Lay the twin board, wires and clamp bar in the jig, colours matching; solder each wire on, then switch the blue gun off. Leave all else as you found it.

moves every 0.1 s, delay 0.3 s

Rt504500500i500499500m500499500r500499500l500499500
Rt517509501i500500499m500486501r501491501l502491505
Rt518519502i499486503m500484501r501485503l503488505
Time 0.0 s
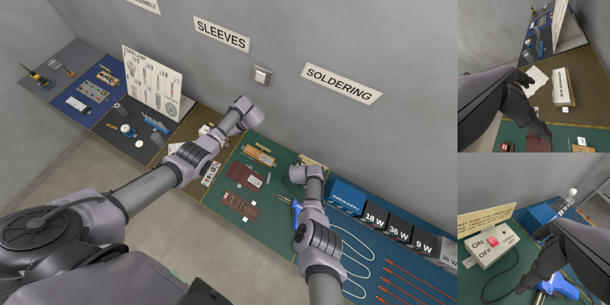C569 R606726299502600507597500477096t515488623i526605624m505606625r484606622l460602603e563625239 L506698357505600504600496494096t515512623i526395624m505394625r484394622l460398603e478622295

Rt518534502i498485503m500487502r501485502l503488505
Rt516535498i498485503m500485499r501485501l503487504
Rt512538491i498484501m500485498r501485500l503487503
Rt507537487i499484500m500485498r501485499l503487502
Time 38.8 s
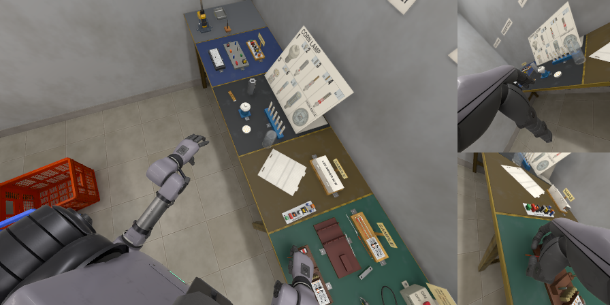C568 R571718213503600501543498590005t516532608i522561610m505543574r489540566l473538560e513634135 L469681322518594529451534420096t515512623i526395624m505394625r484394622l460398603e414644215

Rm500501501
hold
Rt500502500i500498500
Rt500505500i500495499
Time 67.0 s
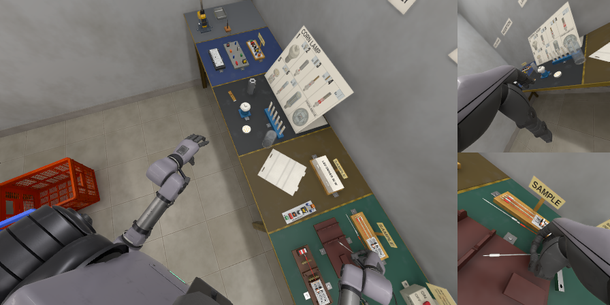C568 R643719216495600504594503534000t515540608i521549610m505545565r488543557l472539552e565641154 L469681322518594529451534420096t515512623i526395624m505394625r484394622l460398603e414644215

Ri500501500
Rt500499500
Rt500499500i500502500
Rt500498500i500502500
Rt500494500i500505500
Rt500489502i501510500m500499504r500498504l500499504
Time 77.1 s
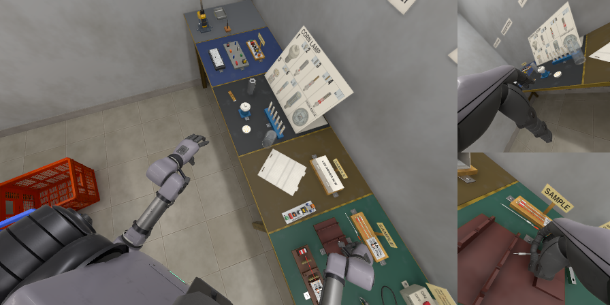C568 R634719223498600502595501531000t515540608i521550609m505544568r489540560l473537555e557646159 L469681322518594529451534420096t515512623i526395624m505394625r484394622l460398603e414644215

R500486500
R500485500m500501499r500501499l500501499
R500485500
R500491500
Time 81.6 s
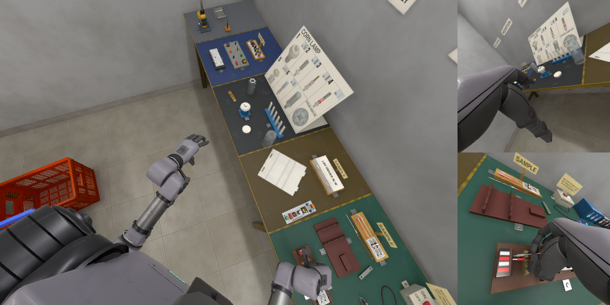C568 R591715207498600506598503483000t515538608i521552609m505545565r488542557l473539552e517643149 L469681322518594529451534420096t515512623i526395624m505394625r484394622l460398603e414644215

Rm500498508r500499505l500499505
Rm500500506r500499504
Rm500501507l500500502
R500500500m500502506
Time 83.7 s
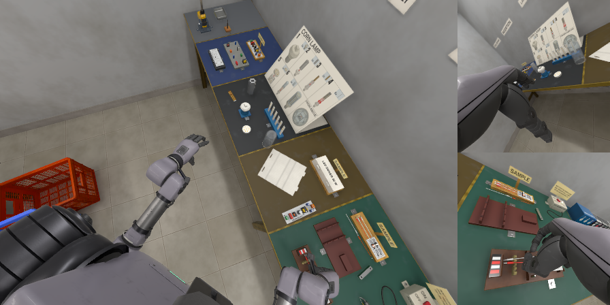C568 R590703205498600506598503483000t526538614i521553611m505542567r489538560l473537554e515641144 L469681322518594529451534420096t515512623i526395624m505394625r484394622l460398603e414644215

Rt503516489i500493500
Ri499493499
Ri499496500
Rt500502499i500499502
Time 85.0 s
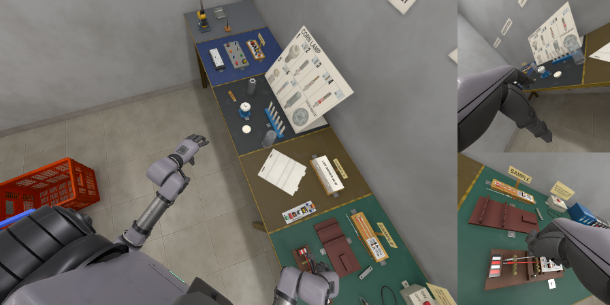C568 R590703205498600506598503483000t540576594i521549620m505540564r489537559l473536554e515641144 L469681322518594529451534420096t515512623i526395624m505394625r484394622l460398603e414644215

Rt501500501i500504502
Ri500504502
hold
Rt500500501
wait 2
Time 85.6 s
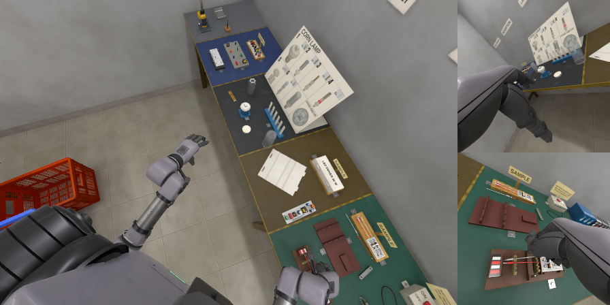C568 R590703205498600506598503483000t540576596i521556625m505540564r489537559l473536554e515641144 L469681322518594529451534420096t515512623i526395624m505394625r484394622l460398603e414644215

R501505500
R502511500
R502516499
R502517499
R501516499
R501513500
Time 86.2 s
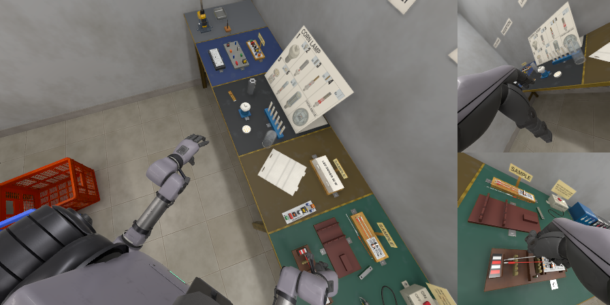C568 R591706206498600506598503483000t540576597i521557625m505540564r489537559l473536554e516641145 L469681322518594529451534420096t515512623i526395624m505394625r484394622l460398603e414644215

R500510500
R499508500
R498504499
hold
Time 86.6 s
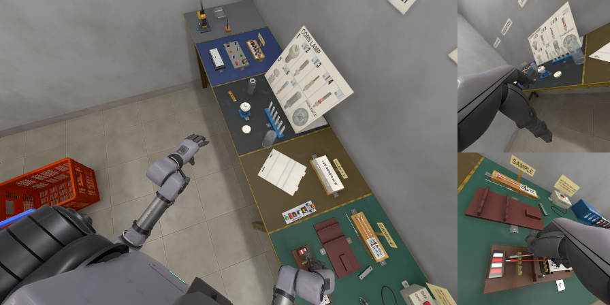C568 R591712205498600506598503483000t540576596i521557625m505540564r489537559l473536554e517642146 L469681322518594529451534420096t515512623i526395624m505394625r484394622l460398603e414644215

R498498499
hold
hold
hold
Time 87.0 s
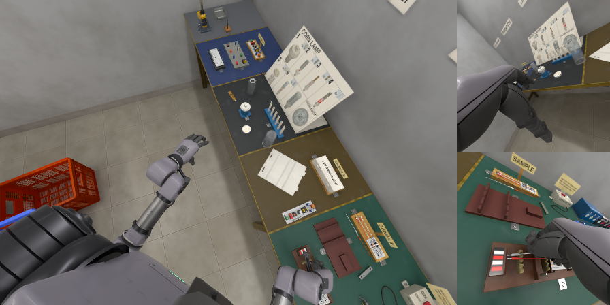C568 R591714205498600506598503483000t540576596i521557625m505540564r489537559l473536554e517642146 L469681322518594529451534420096t515512623i526395624m505394625r484394622l460398603e414644215

hold
R499499500
R498499499
R498499499
R499499499
hold
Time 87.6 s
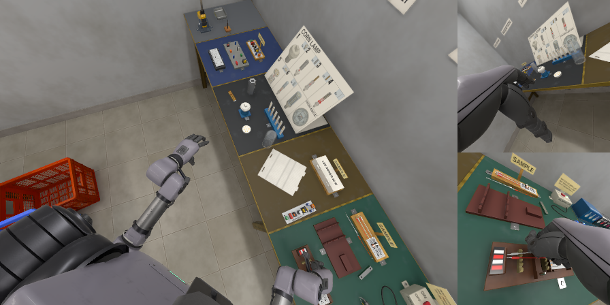C568 R590713205498600506598503483000t540576596i521557625m505540564r489537559l473536554e516642146 L469681322518594529451534420096t515512623i526395624m505394625r484394622l460398603e414644215

hold
hold
hold
hold
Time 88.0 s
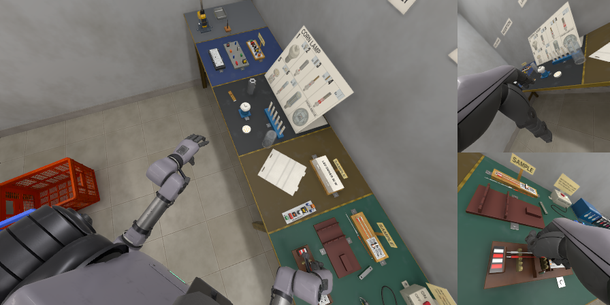C568 R590713205498600506598503483000t540576596i521557625m505540564r489537559l473536554e516641145 L469681322518594529451534420096t515512623i526395624m505394625r484394622l460398603e414644215

R501497501
R502493502
R503484503
R506477504
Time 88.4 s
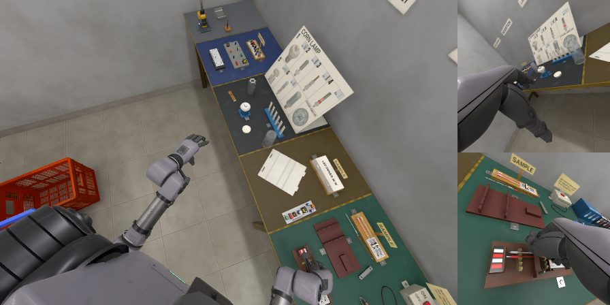C568 R590713205498600506598503483000t540576596i521557625m505540564r489537559l473536554e516641145 L469681322518594529451534420096t515512623i526395624m505394625r484394622l460398603e414644215

R516479506500497501500
R530485510499494503500
R544492515498490504500
R553496518498488504500
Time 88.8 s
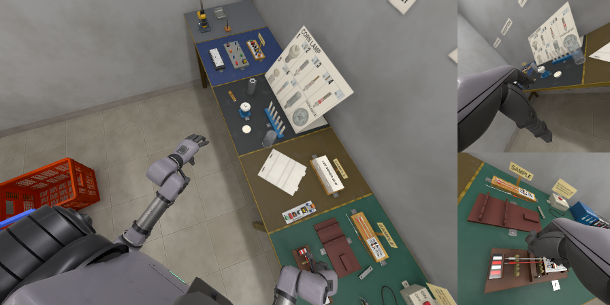C568 R592706206498600506599503483000t540576596i521557625m505540564r489537559l473536554e517641145 L469681322518594529451534420096t515512623i526395624m505394625r484394622l460398603e414644215

R556499518498487505500
R557500518498487505500
R559500519498487505500
R558500519499487505500
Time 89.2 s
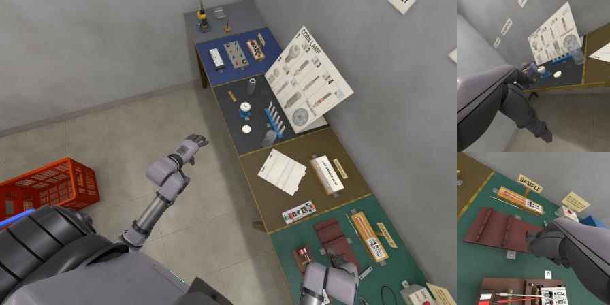C568 R610703212492600503600509498000t540576596i521557625m505540564r489537559l473536554e537643145 L469681322518594529451534420096t515512623i526395624m505394625r484394622l460398603e414644215

R556500519499488504500
R551503516499489504500
R542509515499491503500
R532514511499494501500
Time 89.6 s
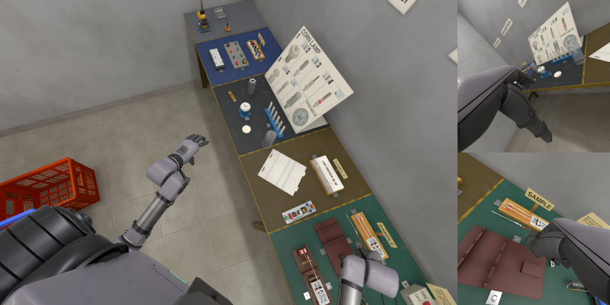C568 R634703220483599498597517516000t540576596i521557625m505540564r489537559l473536554e563641152 L469681322518594529451534420096t515512623i526395624m505394625r484394622l460398603e414644215

R520517507
R512516504500499500500
R505510502
hold
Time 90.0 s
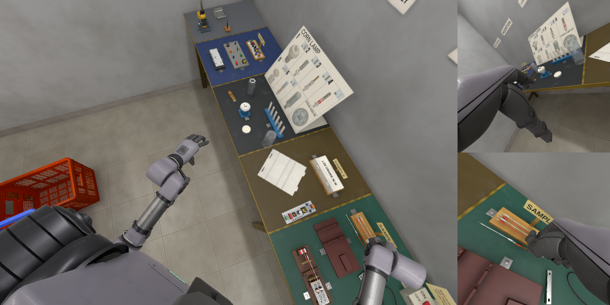C568 R650707225480598494594521527000t540576596i521557625m505540564r489537559l473536554e575640166 L469681322518594529451534420096t515512623i526395624m505394625r484394622l460398603e414644215

hold
hold
hold
hold
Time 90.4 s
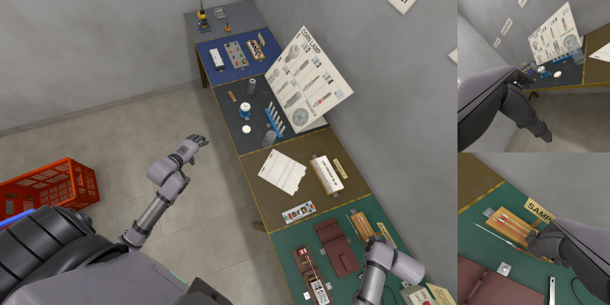C568 R652710226480598494594521527000t540576596i521557625m505540564r489537559l473536554e576640172 L469681322518594529451534420096t515512623i526395624m505394625r484394622l460398603e414644215

R499502500501500496500
R499503499502500492500
R497505498504500487500
R497506498505500484500
R497508498505500483500
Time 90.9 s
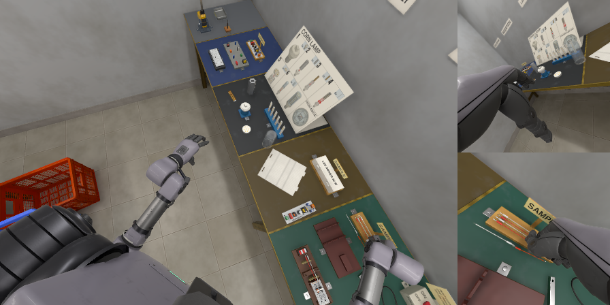C568 R652711226482598495594519527000t540576596i521557625m505540564r489537559l473536554e575641171 L469681322518594529451534420096t515512623i526395624m505394625r484394622l460398603e414644215

R497508499505500483500
R497508499504500486500
R497508500503500491500
R499507500
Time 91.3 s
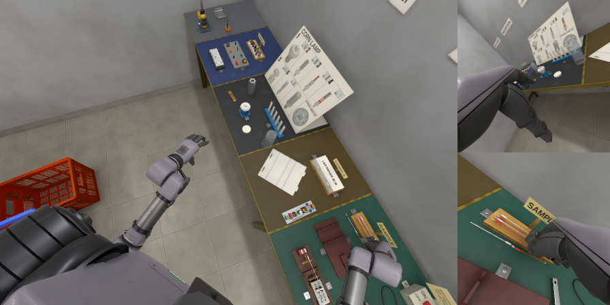C568 R652713225502600501596498528000t540576596i521557625m505540564r489537559l473536554e568644166 L469681322518594529451534420096t515512623i526395624m505394625r484394622l460398603e414644215

R500507500
hold
hold
hold
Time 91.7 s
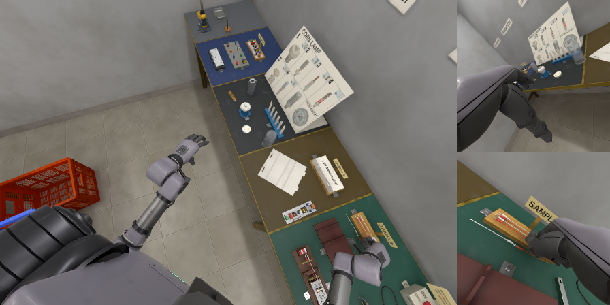C568 R652716226516599505595483527000t540576596i521557625m505540564r489537559l473536554e563645166 L469681322518594529451534420096t515512623i526395624m505394625r484394622l460398603e414644215

R498501499i500501501
R496501498
R493501497i500500501
R491502496
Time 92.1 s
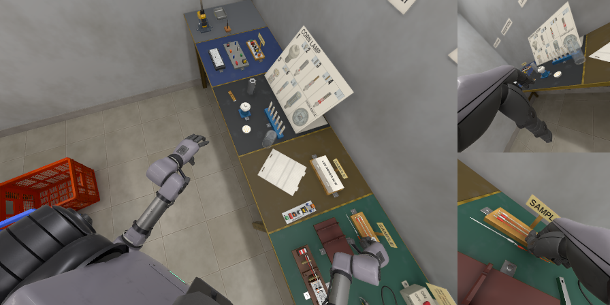C568 R652717226516599505595483527000t540576596i521557625m505540564r489537559l473536554e563645166 L469681322518594529451534420096t515512623i526395624m505394625r484394622l460398603e414644215

R489502495500500500500i500496499
R488502495i499493498
R491501497
R495500499
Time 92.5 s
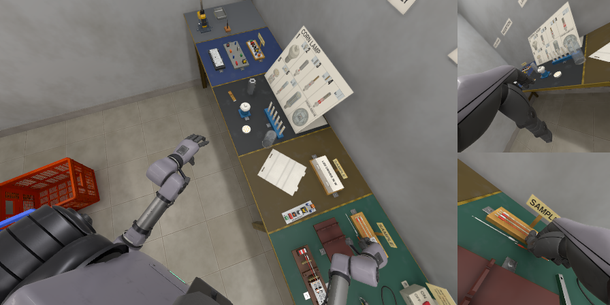C568 R650717225517598505595482527000t540576596i522561627m505540564r489537559l473536554e562646164 L469681322518594529451534420096t515512623i526395624m505394625r484394622l460398603e414644215

R498496502i500499499
R500492505
R502488507
R502487508
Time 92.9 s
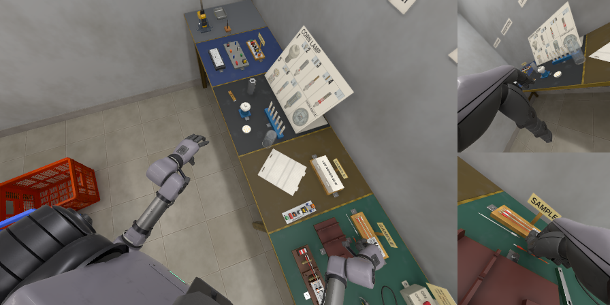C568 R646717223517598505595482527000t540576596i521554625m505540564r489537559l473536554e559646162 L469681322518594529451534420096t515512623i526395624m505394625r484394622l460398603e414644215

R501492505
hold
hold
R500500506
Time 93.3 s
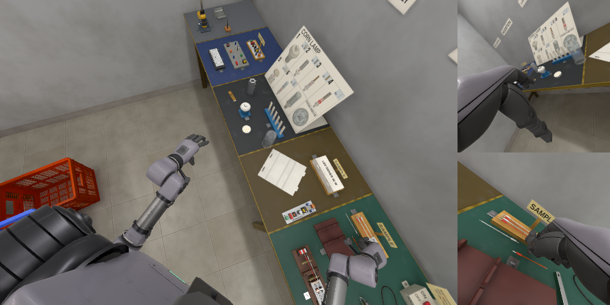C568 R647713226517598505595483527000t540576596i521554624m505540564r489537559l473536554e560646162 L469681322518594529451534420096t515512623i526395624m505394625r484394622l460398603e414644215

R500500514
R500501524
R500502529
R500504529
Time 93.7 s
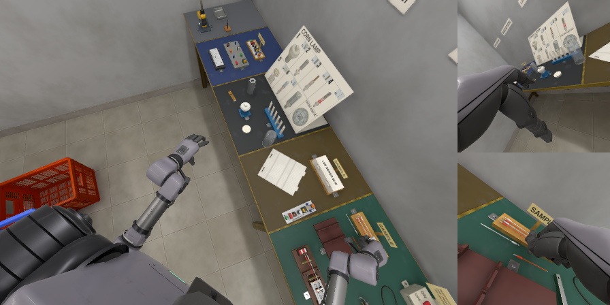C569 R647712228517598505595483527000t540576596i521554624m505540564r489537559l473536554e560646163 L469681322518594529451534420096t515512623i526395624m505394625r484394622l460398603e414644215

R500505524
R500507516
R500509508
R500509502
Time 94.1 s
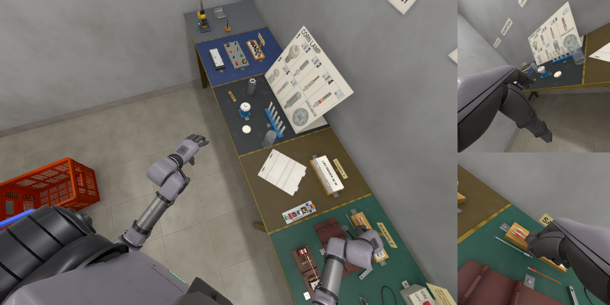C568 R647713239517598505595483527000t540576596i521554624m505540564r489537559l473536554e559648173 L469681322518594529451534420096t515512623i526395624m505394625r484394622l460398603e414644215

R500507500
R501504500
hold
hold
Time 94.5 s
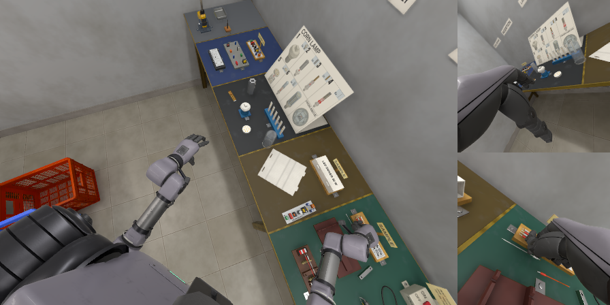C568 R647716242517598505595483527000t540576596i521554624m505540564r489537559l473536554e559648179 L469681322518594529451534420096t515512623i526395624m505394625r484394622l460398603e414644215

hold
R497501499
R495501499500501500500
R492501499500505500500
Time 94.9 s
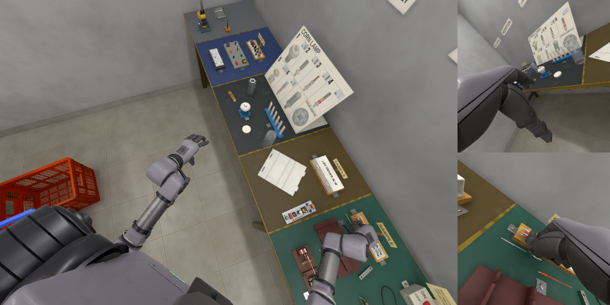C568 R647717242517598505595483527000t540576596i521553624m505540564r489537559l473536554e560648180 L469681322518594529451534420096t515512623i526395624m505394625r484394622l460398603e414644215

R490502500500509500500
R488501501500512500500
R488501502500513500500
R490501501499511500500
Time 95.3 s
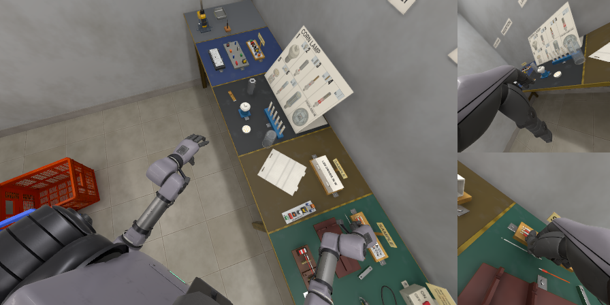C568 R645717242517598505596482523000t540576596i521555625m505540564r489537559l473536554e558649179 L469681322518594529451534420096t515512623i526395624m505394625r484394622l460398603e414644215

R494500501499508500500
R498497500
R500493499i500499500
R503486494500502500500
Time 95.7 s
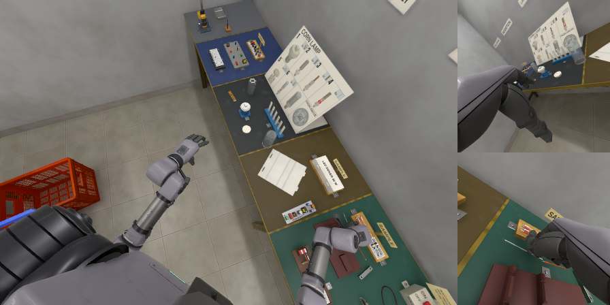C568 R641717242518598501598482508000t540576596i521555625m505540564r489537559l473536554e554650183 L469681322518594529451534420096t515512623i526395624m505394625r484394622l460398603e414644215

R505481488501504499500
R509483478502508498500
R512487467502512496500
R512490463502514496500
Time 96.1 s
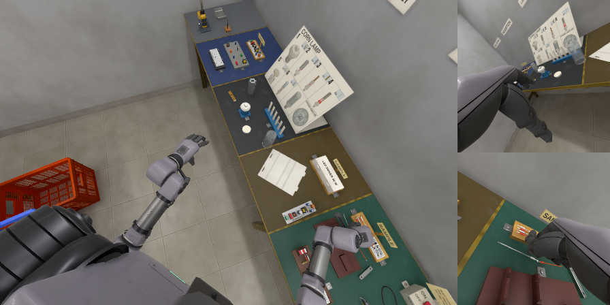C568 R641713241518598501598482504000t540576596i521554625m505540564r489537559l473536554e554650182 L469681322518594529451534420096t515512623i526395624m505394625r484394622l460398603e414644215

R511491465502514496500
R509493473501511496500
R506496482501507497500
R503498492
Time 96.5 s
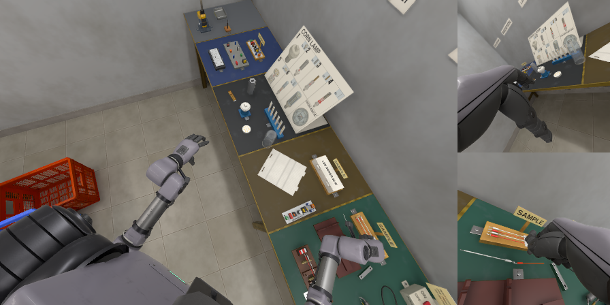C568 R646707228523597501596477487000t540576596i521554625m505540564r489537559l473536554e556649173 L469681322518594529451534420096t515512623i526395624m505394625r484394622l460398603e414644215

R501499497500501500500
hold
hold
Rt497485508i501505496m500503510r500502506l500501505
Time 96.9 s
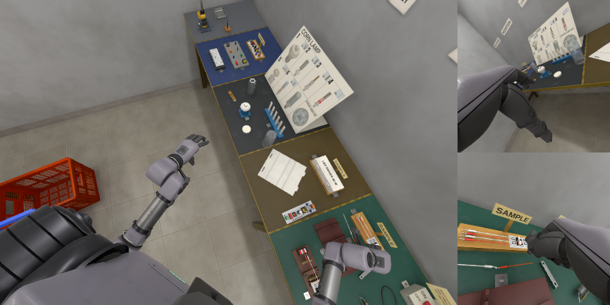C568 R648706221526597500594474478000t540576596i521554625m505540564r489537559l473536554e557648168 L469681322518594529451534420096t515512623i526395624m505394625r484394622l460398603e414644215

Rt483457514i502518485
Rt479447512i502521488
Rt482458508i502521494r500501503
Rt489469507i501515504r500501502l500500501
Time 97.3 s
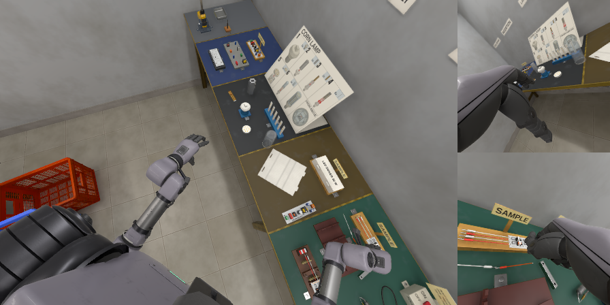C568 R648706221526597500594475478000t539569601i521555622m505541569r489538562l473537557e557648168 L469681322518594529451534420096t515512623i526395624m505394625r484394622l460398603e414644215

Rt494480509i501510508
Rt497484511i501511512
Rt498487508i501511509
Rt499488504i501510504
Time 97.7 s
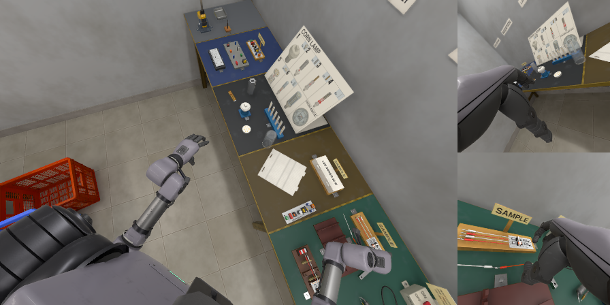C568 R648706221526597500594475478031t518516615i524581615m505543574r489540566l473537559e557648168 L469681322518594529451534420096t515512623i526395624m505394625r484394622l460398603e414644215

Rt500490501i501510501
Rt500489499
Rt500492499i500505500
Rt500497499
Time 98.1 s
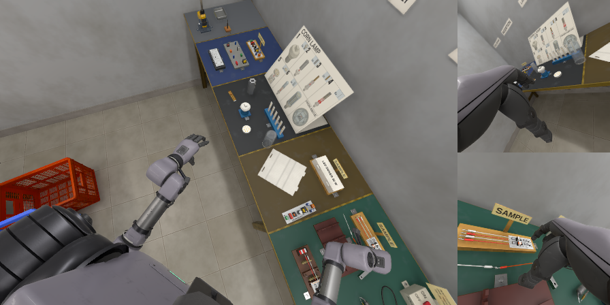C568 R648706221526597500594475478056t515498625i525595626m505543574r489540566l473537560e557648168 L469681322518594529451534420096t515512623i526395624m505394625r484394622l460398603e414644215

R500503500500501500500t500507501i500497500
R499507500500503500500t500511501i499494500
R499510501500504500500t500513499i499492499
R499511501500503500500t500511494
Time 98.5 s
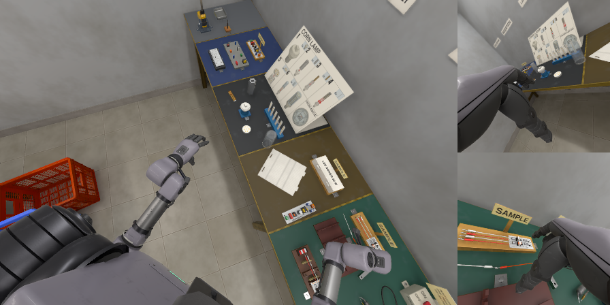C568 R648706221526597500594475478067t515490624i525600626m505543574r489540566l473537560e557648168 L469681322518594529451534420096t515512623i526395624m505394625r484394622l460398603e414644215

R500509500500502500500t500510490i499495497
Rt500510487i499493493
Rt500510489i499491489
Rt500510493i499490486
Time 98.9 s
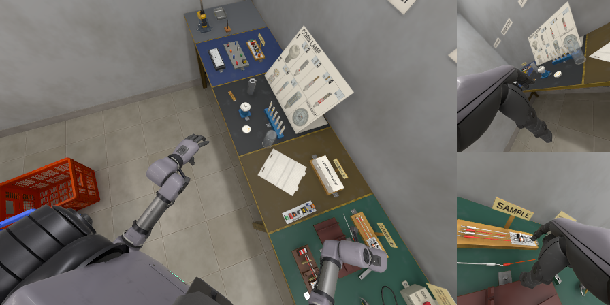C568 R648710221526597499593475473046t515506621i525591626m505543574r489540566l473537560e557648171 L469681322518594529451534420096t515512623i526395624m505394625r484394622l460398603e414644215

Rt500510498i499491491
Rt500510499i499491495
Rt500511500i499490499
Ri499489500
